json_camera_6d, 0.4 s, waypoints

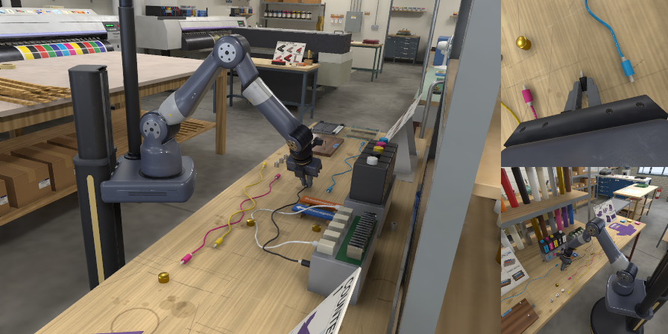R 201 55 1430, 21 66 72, 86 22 -46, 13. Base. Camera 585, 4 -93 -37
{"arm": {"position": [0.201, 0.055, 1.430], "rotation": [0.463, -0.719, 0.519, 0.860, 0.223, -0.459], "gripper": 0.013}, "base": [0.000, 0.000, 0.000]}

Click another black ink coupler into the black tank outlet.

{"arm": {"position": [0.212, 0.008, 1.380], "rotation": [0.724, -0.619, 0.303, 0.588, 0.325, -0.741], "gripper": 0.000}, "base": [0.000, 0.000, 0.000]}
